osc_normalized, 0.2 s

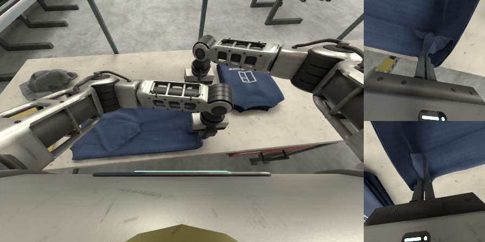R 488 -62 896, -1 5 -100, -10 99 5, 5. L 285 -81 895, -1 4 -100, 10 -99 -4, 2. Base. Head 0 62. Camera 104 0 1337, 47 0 -88, 0 -100 0

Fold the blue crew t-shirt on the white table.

[-0.011, 0.097, 0.097, 0.010, 0.014, 0.000, 0.88, -0.011, 0.101, 0.099, 0.019, -0.002, 0.000, 1.00, 0.000, 0.000, 0.000, 0.000, 0.000]
